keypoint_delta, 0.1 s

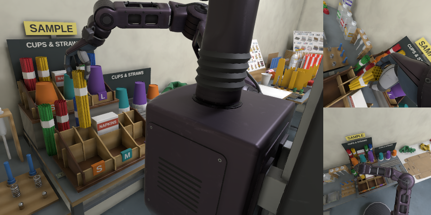R -247 169 625, 0 100 0, -96 0 28, 33, tips 13 15 104, 20 61 106, 6 61 105, -9 35 49, -18 35 44. Base. Camera 452, 2 39 92, 100 -5 0

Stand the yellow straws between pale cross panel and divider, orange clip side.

R503514502482501500512501491t500507499i499496499m500497499r500500499l500500500 B500500500
